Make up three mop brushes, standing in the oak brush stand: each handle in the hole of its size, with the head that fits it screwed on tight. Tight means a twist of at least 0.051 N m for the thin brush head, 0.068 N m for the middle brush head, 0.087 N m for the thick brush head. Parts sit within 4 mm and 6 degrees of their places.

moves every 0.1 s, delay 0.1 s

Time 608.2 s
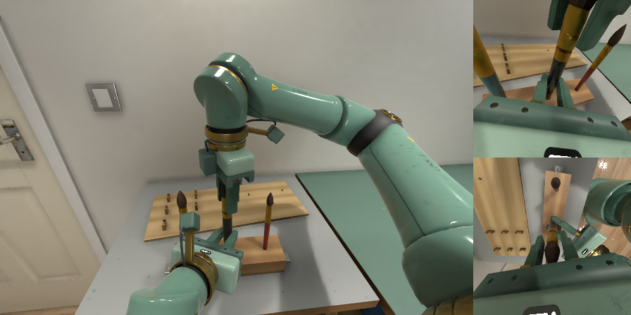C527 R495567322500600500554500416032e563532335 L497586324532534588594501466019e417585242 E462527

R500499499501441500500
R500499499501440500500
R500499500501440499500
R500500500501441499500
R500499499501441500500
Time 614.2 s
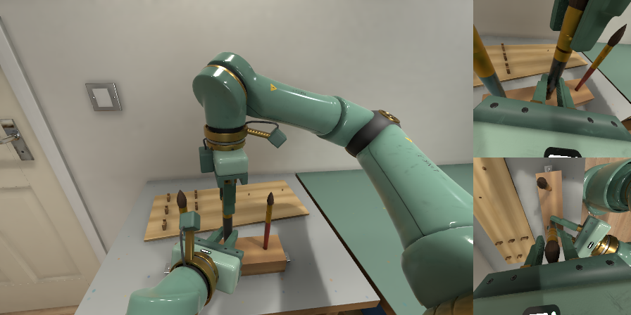C527 R495566322500600500535500406032e563533335 L498586323532534588594501466019e417584242 E462527

R501499499501441499500
R500499499501440499500
R500500500501441500500
R500500500501441500500
R500499499501441499500e503490498
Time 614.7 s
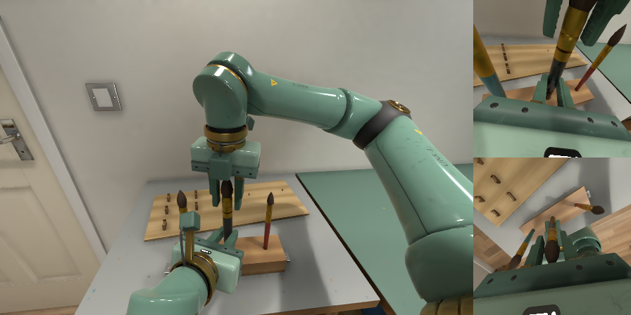C527 R495567322500600500600500490032e565528333 L498586323532534588594501466019e417584242 E462527

R500499499501441499500
R500499499501441500500
R501500500501440500500
R500499500501440500500
R500499499501441499500
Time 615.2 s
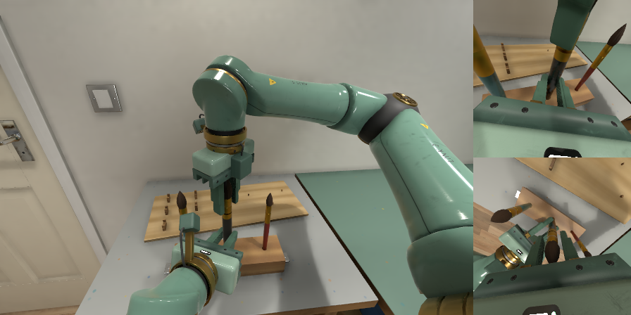C527 R495567322500600500552500586032e566525332 L497586324532534588594501466019e417585242 E462527

R500499499501441499500
R500499499501441500500
R500499500501441500500
R501500500501441499500
R500500499501441499500
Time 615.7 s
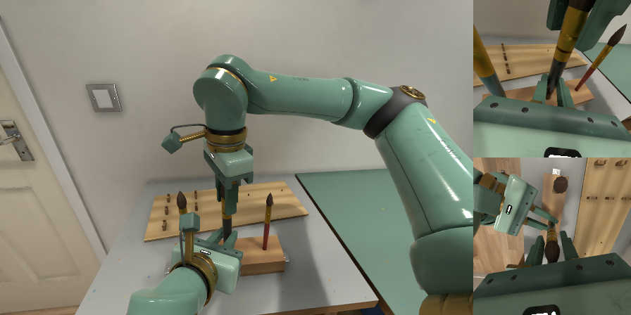C527 R495567322500600500445500584032e566522331 L497586324532534588594501466019e417585242 E462527

R500499499501440499500
R501499499501440499500
R500499499501441499500
R500499500501441499500
R500499500500445499500
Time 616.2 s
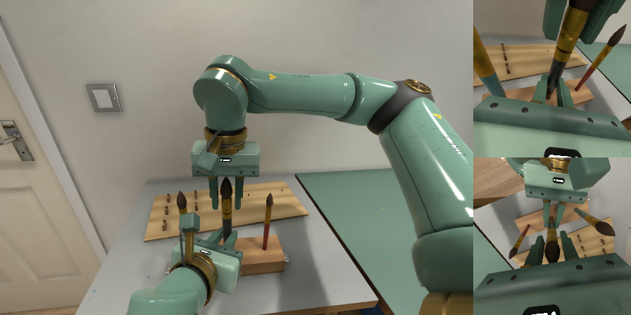C527 R495567322500600500401500487032e567520330 L497586324532534588594501466019e417585242 E462527

R500500499500466500500
R500500499500488500500
R501499499500498500500
hold
R500499500500500500482
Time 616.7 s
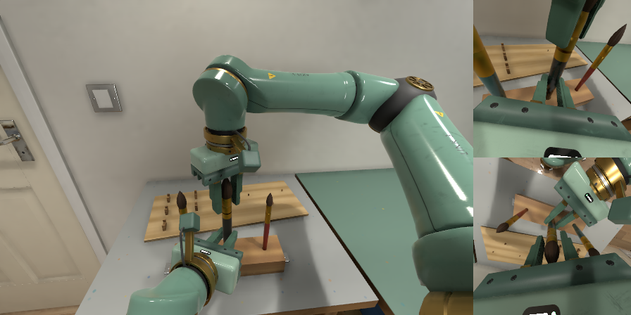C527 R495567322500600500421500438032e567519330 L497586324532534588594501466019e417585242 E462527

hold
hold
hold
R501500499501505500500e500496498
R500500499500525500500
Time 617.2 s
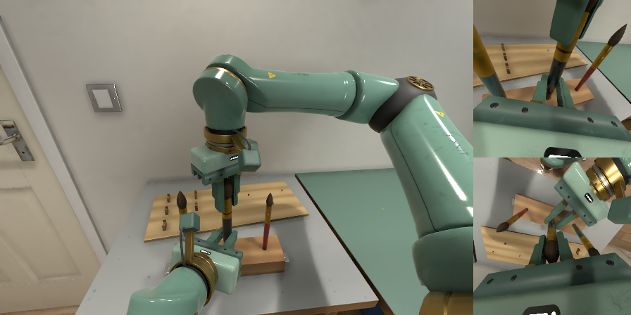C527 R495567322500600500421500438021e567519330 L497586324532534588594501466019e417585242 E462527

R500500499499547500504
R500500500499557501500
R501500500499559501500
R501500499499560501500
R500500499499559501500
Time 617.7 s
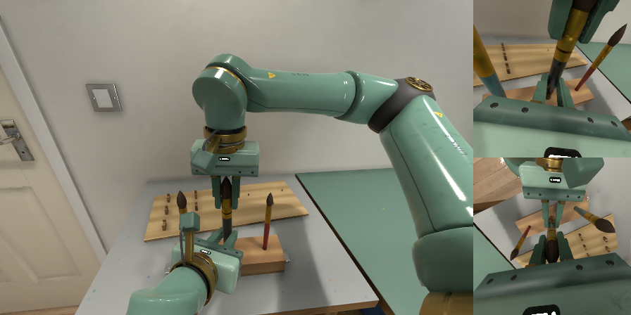C527 R495567322501600500401501515021e567520330 L497586324532535588594501466019e417585242 E462527

R500500499499559501500
R500500500500560501500
R500500500500560501500
R500500499500559501500
R500500499499559501500e500503501
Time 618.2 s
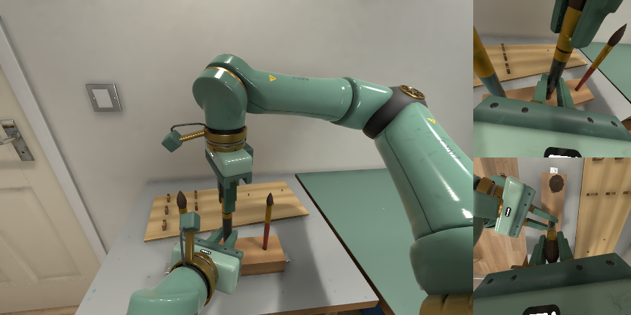C527 R495567322500600500471500596021e566523332 L497586324532534588594501466019e417585242 E462527

R500500499499559501500
R500500499499559501500
R500500499499559501500
R500500500499560501500
R500500499499560501500
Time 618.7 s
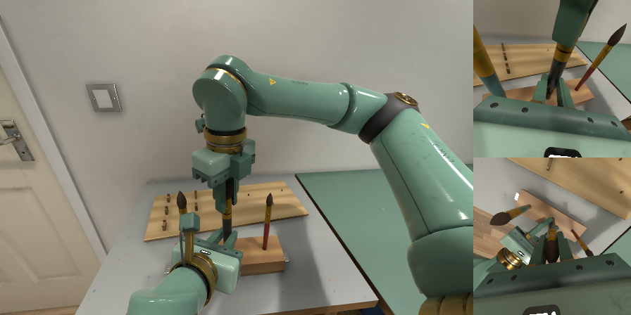C527 R495567322500600500573500568021e565526333 L497586324532535588594501466019e417585242 E462527

R500500499499559501500
R500500499499559501500
R500500500499559501500
R500500500499560501500
R500500500500560501500
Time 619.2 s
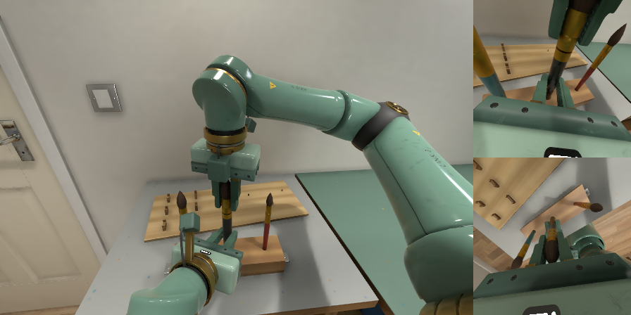C527 R495567322501600500593499463021e564530334 L497586324532535588594501466019e417585242 E462527

R500500499500559501500
R500500499499559501500
R500500500499555501515e499507502
R500500500500535501511
hold
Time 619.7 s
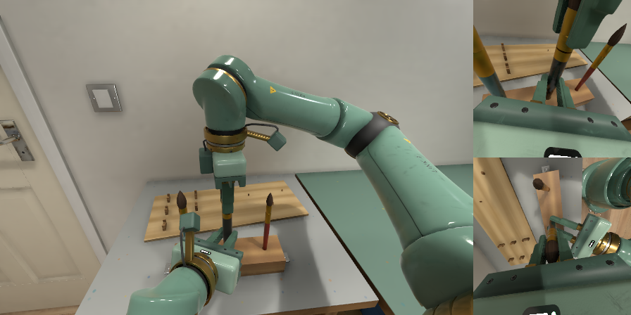C527 R495567322500600500509500400021e563534335 L497586324532535588594501466019e417585242 E462527

hold
R501499499500496500500
R500500499500475500500
R500500499501452499500
R500499499501442499500
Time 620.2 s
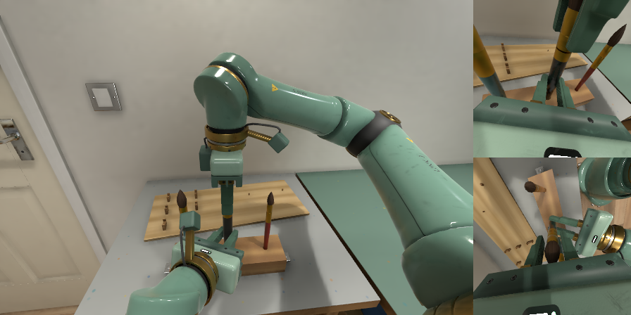C527 R495567322500600500514500401032e563533335 L498585323532534588594501466019e417584242 E462527

R500499499501441499500
R500499500501441500500
R501499500501440500500
R501499499501440499500
R500499499501441499500
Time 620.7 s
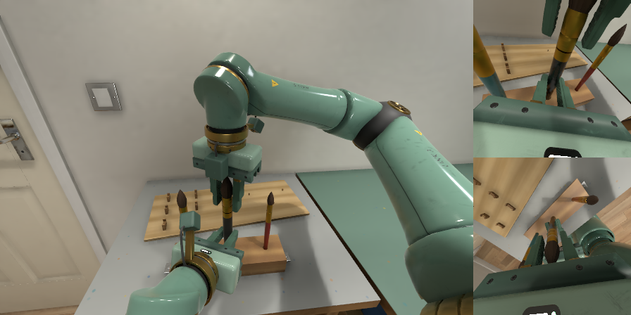C527 R495567322500600500595500468032e565529333 L498585323532534588594501466019e417584242 E462527

R500499499501441499500
R500500500501440500500
R500500500501440500500
R500499499501441500500
R500499499501441499500
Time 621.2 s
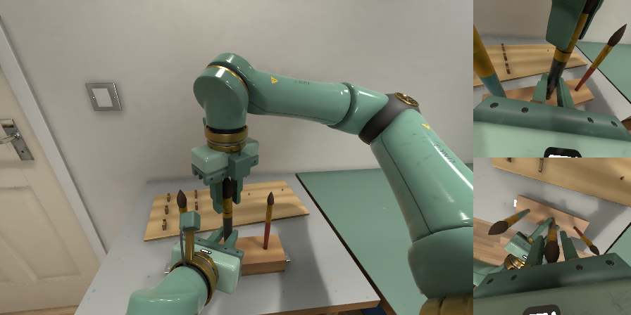C527 R495567322500600500569500572032e566525332 L498585323532534588594501466019e417584242 E462527

R501499500501441499500
R501499499501441499500e502492497
R500499499501441500500
R500500499501441500500
R500500500501441499500
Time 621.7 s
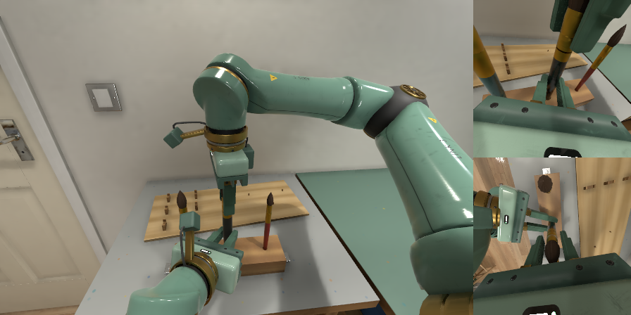C527 R495567322500600500465500594032e566522331 L497586324532534588594501466019e417585242 E462527

R500499500501441499500
R500499499501440499500
R500499499501441499500
R500500499501441499500
R500499500501441499500
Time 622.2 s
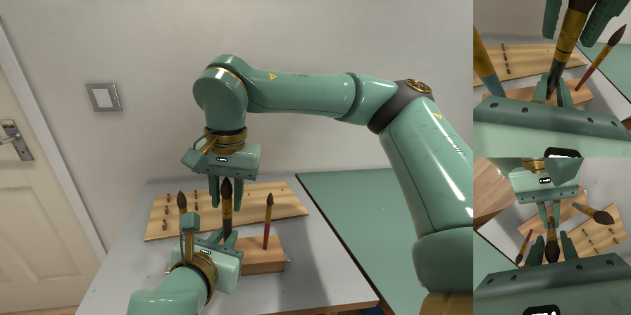C527 R495567322500600500400500510032e567520330 L497586324532534588594501466019e417585242 E462527

R501499500500445499500
R501499499500465500500
R500500499
hold
hold
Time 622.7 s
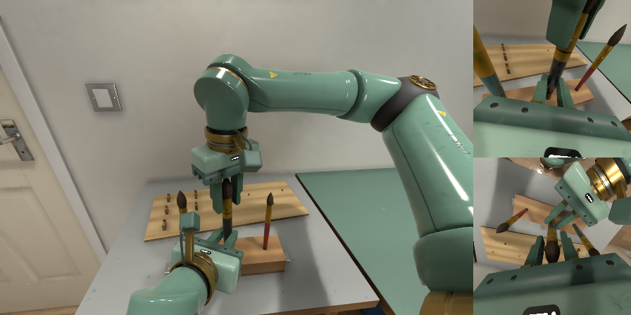C527 R495567322500600500421500438032e567519330 L497586324532534588594501466019e417585242 E462527

R500499500500500500483
hold
hold
hold
R501500499500504500500e500496498
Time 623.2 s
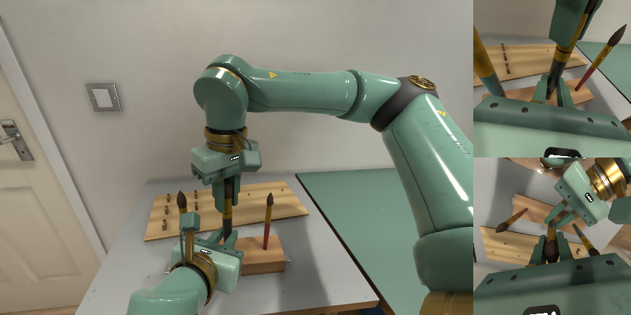C527 R495567322500600500421500438021e567519330 L497586324532534588594501466019e417585242 E462527

R501500499500525500500
R501499499499548500500
R500500499499557500500
R500500499499559501500
R500500499499560501500
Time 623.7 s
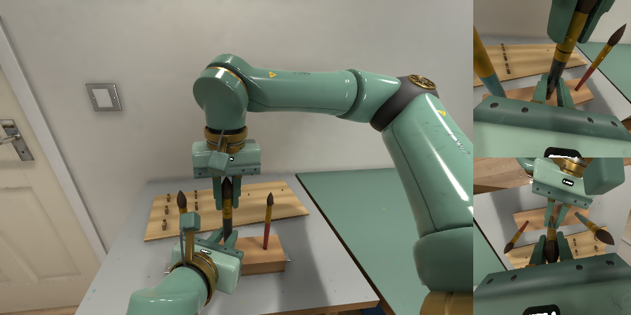C527 R495567322501600500400501493021e567519330 L497586324532534588594501466019e417585242 E462527

R500499500499559501500
R500500500499559501500
R500500500500559502500
R500500499500559502500
R500500499500560501500
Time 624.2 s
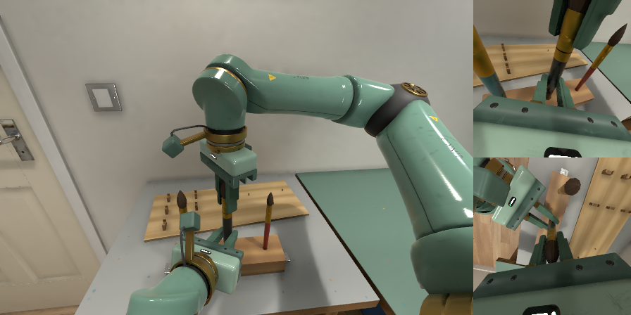C527 R495567322501600500450501587021e566522331 L497586324532534588594501466019e417584242 E462527

R500500500500560501500
R500500500499559501500e500503501
R500500500499559501500
R500500499500560501500
R500500499499560501500
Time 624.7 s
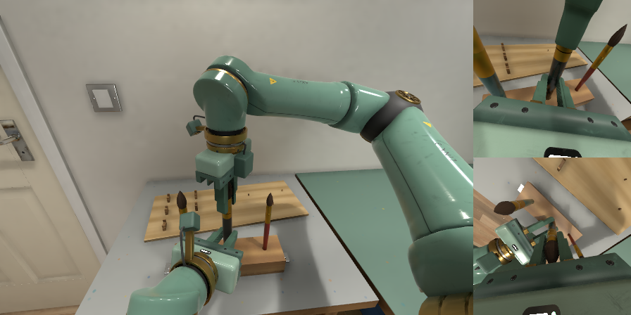C527 R495568322500600500556500583021e566525332 L497586324532535588594501466019e417585242 E462527

R500500499499559501500
R501499500499559501500
R501499499498559501500
R500500499498560501500
R499500499499559501500
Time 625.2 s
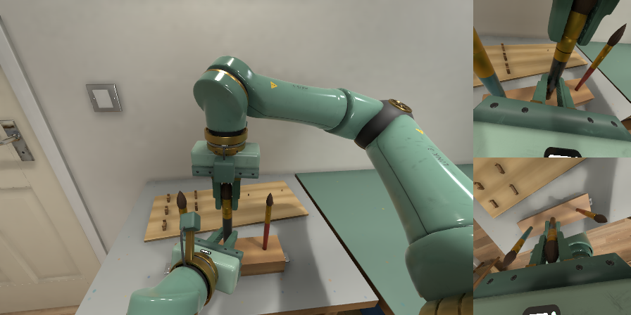C527 R495568322500600500599500485021e565529334 L497586324532535588594501466019e417584242 E462527

R500500500499559501500
R500500500499559501500
R500500500500559501500
R500500499500555501514
R500500499500535501511
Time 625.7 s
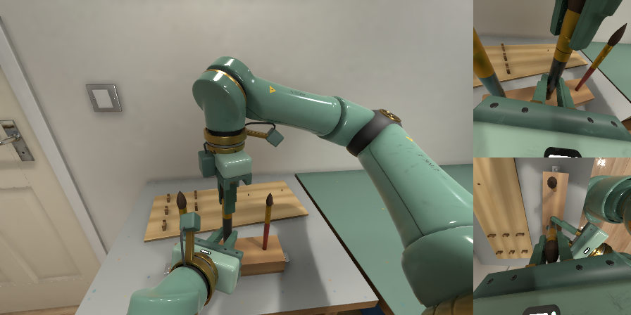C527 R495568322501600500529500404021e563533335 L497586324532534588594501466019e417585242 E462527

hold
R500499500
R500499500500496500500
R500499499500475500500
R500499499501452500500
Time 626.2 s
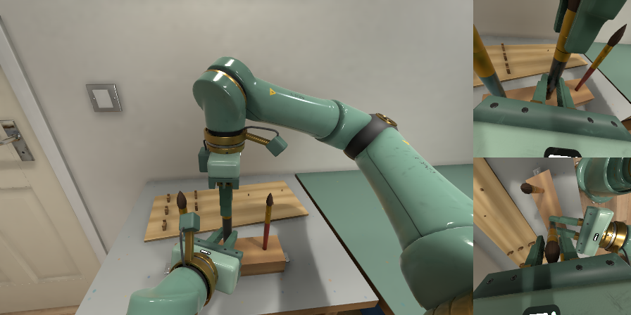C527 R495568322500600500500500400032e563535335 L497586324532534588594501466019e417585242 E462527

R500499499501442500500
R501499499501441499500
R501500500501441499500
R500500500501441500500
R500499499501440500500
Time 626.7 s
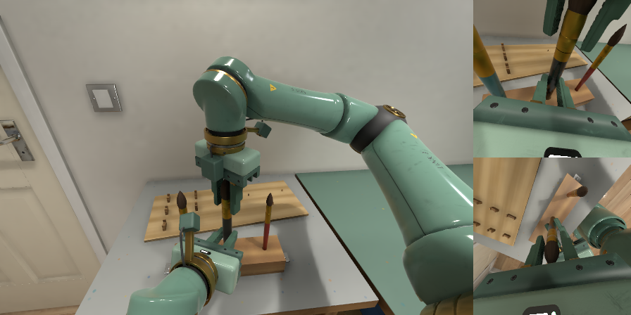C527 R495568322500600500585500448032e564531334 L497586324532534588594501466019e417585242 E462527

R500499499501441499500
R500499499501441499500
R500499499501441500500
R500499500501441500500
R501499500501441500500
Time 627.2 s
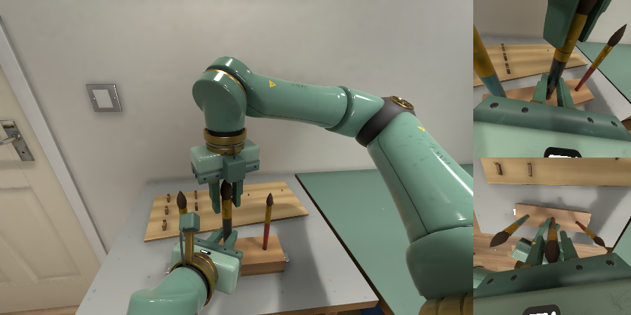C527 R495568322500600500584500555032e565527333 L497586324532534588594501466019e417585242 E462527

R500500499501441499500
R500500499501441499500e502492497
R500499500501440500500
R500499500501440500500
R501499499501441499500
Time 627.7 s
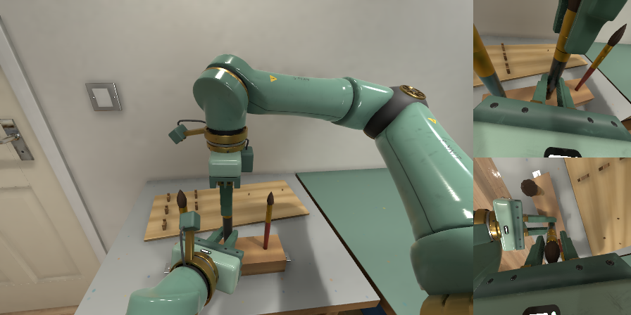C527 R495567322500600500487500599032e567522331 L498585323532534588594500466019e417584242 E462527

R501499499501441499500
R500499499501441499500
R500499499501441499500
R500500499501440499500
R500500500501440500500
